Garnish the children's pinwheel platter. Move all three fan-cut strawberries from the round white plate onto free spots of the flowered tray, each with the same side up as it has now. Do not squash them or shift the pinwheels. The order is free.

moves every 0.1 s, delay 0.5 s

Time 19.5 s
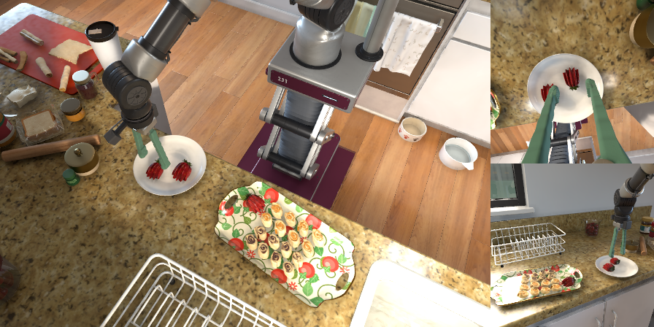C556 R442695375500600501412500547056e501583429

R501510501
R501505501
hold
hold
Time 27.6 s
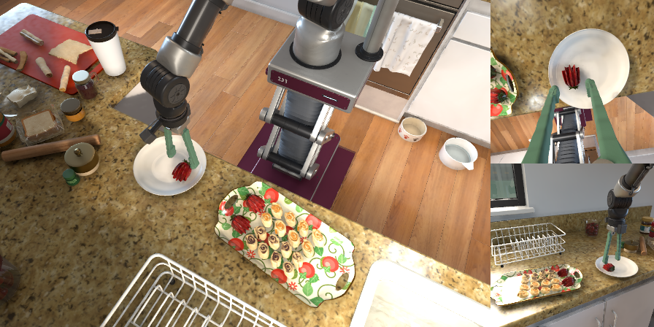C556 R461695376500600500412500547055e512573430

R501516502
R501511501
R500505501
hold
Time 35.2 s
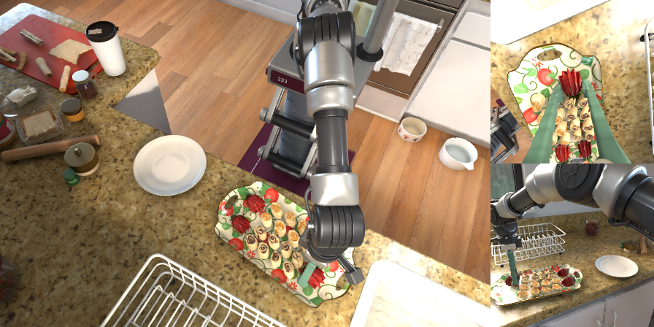C556 R540704305500600500441500419041e542607391

hold
R501490503
R501478503
R501465504
R502458507500499500540
R503453510500499500540
R503455514500500500540
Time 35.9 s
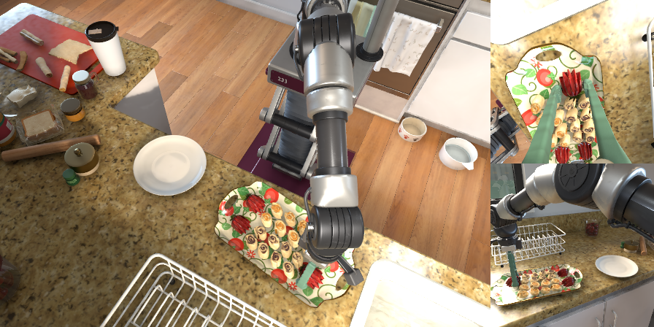C556 R540705305500600500441500420046e542607391

R502463514500501500523
R501473512
R501486508
hold
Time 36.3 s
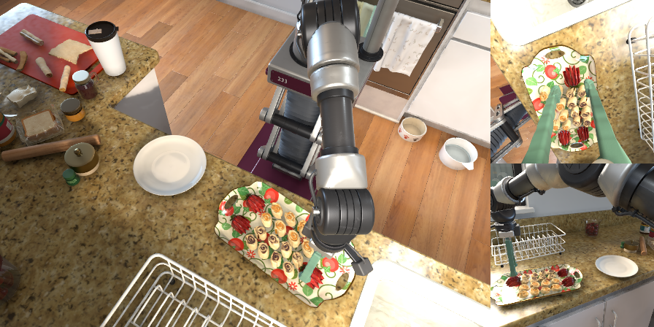C556 R540690306500600500441500419060e543601393

hold
hold
hold
hold
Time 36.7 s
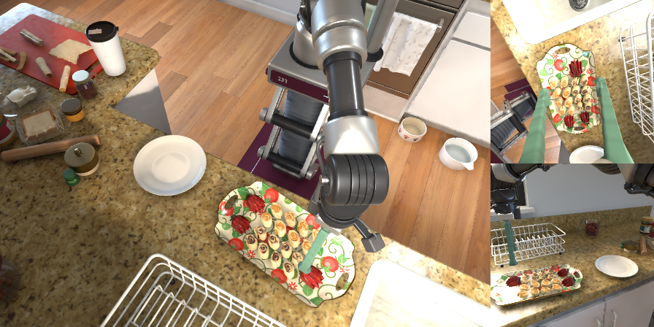C556 R540675311500600500441500420095e543590399

hold
hold
hold
hold
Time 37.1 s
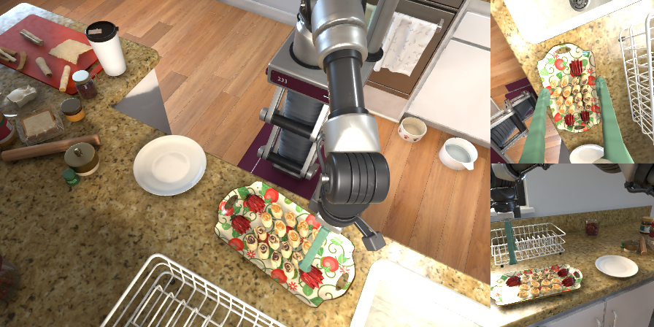C556 R540675311500600500441500420095e543590400

hold
hold
hold
hold
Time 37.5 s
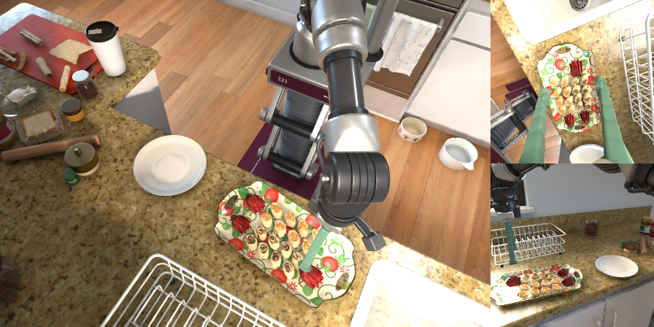C556 R540675311500600500441500420095e543590400

hold
hold
hold
hold
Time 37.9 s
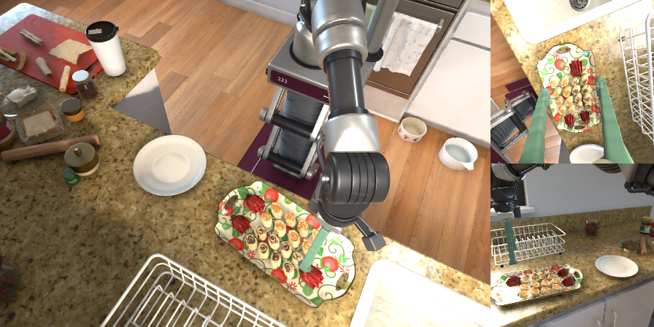C556 R540675311500600500441500420095e543590400

done
